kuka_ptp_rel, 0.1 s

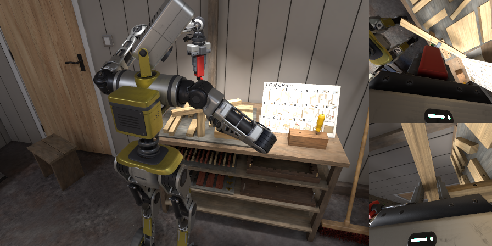R joints -2 59 -43 120 73 20 -123, 409 -145 961, 79 62 2, 1 1 -100, 30. L joints 119 -5 -89 72 -61 97 132, 377 -100 1200, -1 -1 -100, 80 -60 0, 42. Torso joints 463. Base. Camera -747 -508 1620, 77 35 -53, 39 -92 -4

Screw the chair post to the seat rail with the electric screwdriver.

R: GRIP(19.4)
L: PTP_REL {A1 -0.41, A2 0.24, A3 -0.31, A4 0.66, A5 -0.29, A6 -0.54, A7 0.18}
L: GRIP(31.8)
